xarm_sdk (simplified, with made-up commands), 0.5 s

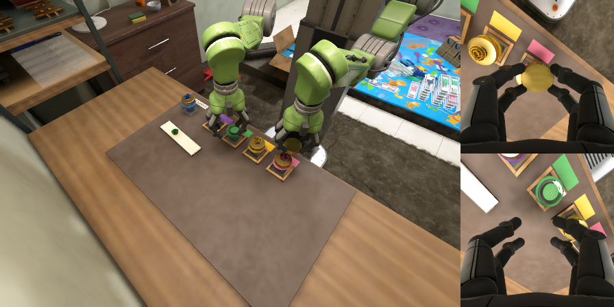R 506 -25 131, 0 1 -100, -78 62 1, 46, tips 19 -31 147, 18 31 147, -18 30 147, -18 -30 147. L 426 155 124, -5 -2 -100, -54 84 1, 35, tips 19 26 146, 18 -25 146, -18 -24 146, -18 25 146. Base. Camera 816 276 606, -42 -40 -81, -66 75 -3
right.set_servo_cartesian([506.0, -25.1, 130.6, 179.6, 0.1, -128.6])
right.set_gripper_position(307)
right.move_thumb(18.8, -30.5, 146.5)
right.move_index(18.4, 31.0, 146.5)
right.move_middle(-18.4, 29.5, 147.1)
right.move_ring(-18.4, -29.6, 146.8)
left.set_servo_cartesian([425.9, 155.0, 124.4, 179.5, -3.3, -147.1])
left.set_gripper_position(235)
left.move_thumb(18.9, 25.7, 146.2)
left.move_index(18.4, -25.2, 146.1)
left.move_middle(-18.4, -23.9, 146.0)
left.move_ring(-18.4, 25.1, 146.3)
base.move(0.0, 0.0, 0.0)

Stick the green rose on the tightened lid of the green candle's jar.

right.set_servo_cartesian([557.6, -140.3, 94.6, 180.0, -0.1, -128.6])
right.set_gripper_position(297)
right.move_thumb(18.8, -30.3, 146.5)
right.move_index(18.4, 30.2, 146.4)
right.move_middle(-18.4, 29.7, 147.1)
right.move_ring(-18.4, -29.4, 146.8)
left.set_servo_cartesian([446.8, 32.2, 127.6, 178.4, -5.1, -130.6])
left.set_gripper_position(136)
left.move_thumb(18.5, 16.2, 143.5)
left.move_index(18.4, -9.5, 141.5)
left.move_middle(-18.4, -9.3, 141.7)
left.move_ring(-18.4, 9.3, 141.7)
base.move(-0.1, 0.0, 0.0)
